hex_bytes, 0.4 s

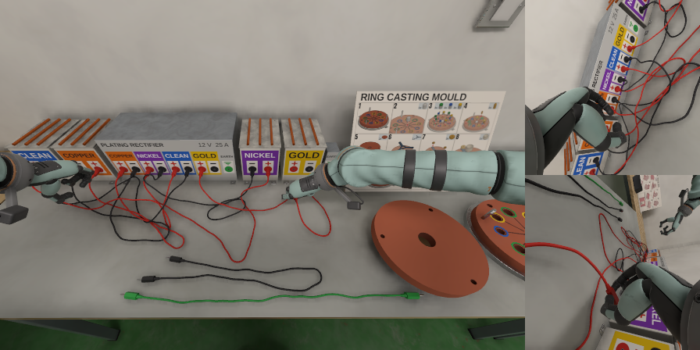R 90 451 353, -8 90 43, -98 0 -18, 1, tips 15 29 90, 15 48 91, 5 38 52. L -410 345 283, -27 96 11, -37 0 -93, 9, tips 15 -24 91, 15 -55 91, 6 -37 62. Base. Head 0 34. Camera 506, 0 72 70, 100 0 0

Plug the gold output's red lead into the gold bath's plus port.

77776E8488D28069B9FFF7FD82B7E08077DF7DF800800800800800800800800800E3F800800800800800800800800800800800800800800
